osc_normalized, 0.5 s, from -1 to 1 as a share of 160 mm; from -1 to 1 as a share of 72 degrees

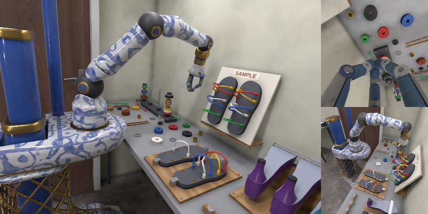R 596 -3 270, 5 28 -96, -64 75 18, 0, tips 0 -6 147, 7 4 147, -7 4 147. Base. Camera -59 -765 451, 50 82 -29, 86 -49 9

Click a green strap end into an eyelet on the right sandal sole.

[0.351, 0.521, -0.108, 0.077, -0.055, 0.112, 1.00, 0.000, 0.000, 0.000, 0.000, 0.000, 0.000, 0.000, 0.000, 0.000, 0.000, 0.000, 0.000]
